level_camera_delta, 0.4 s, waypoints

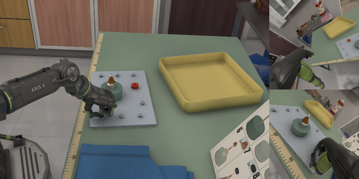R -81 658 750, 1 100 0, 93 -1 38, 4, tips 18 32 107, 18 59 109, 7 44 66, -10 41 58, -21 40 53. L -243 354 1132, 0 100 0, -93 0 -36, 96, tips 15 12 123, 21 -106 124, 4 -106 125, -13 -107 122, -28 -104 102. Base. Camera 674, 2 59 81, 100 -4 0

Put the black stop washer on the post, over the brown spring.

R502472510500500500496t501508495i502489494m500500498r500501499l500501498 L501500500500500500500
